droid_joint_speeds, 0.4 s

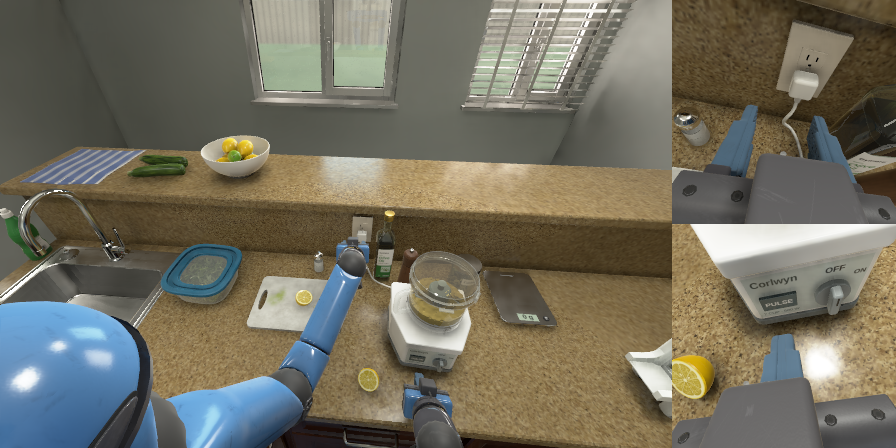R joints -33 -11 115 -17 -56 21, 481 -17 981, 74 20 -64, 26 -96 0, 0. L joints 0 25 81 -22 -49 27, 768 280 1084, 83 29 -48, 35 -94 4, 52. Torso joints 783. Base. Head 25 38. Camera 108 37 1722, 71 33 -62, 42 -91 0

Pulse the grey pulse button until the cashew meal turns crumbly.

[0.00, 0.00, 0.00, 0.00, 0.00, 0.00, 1.00, 0.13, 0.04, 0.70, 0.65, -1.41, -0.71, 0.45, 0.000, 0.000, 0.000, 0.000, 0.00, 0.00]
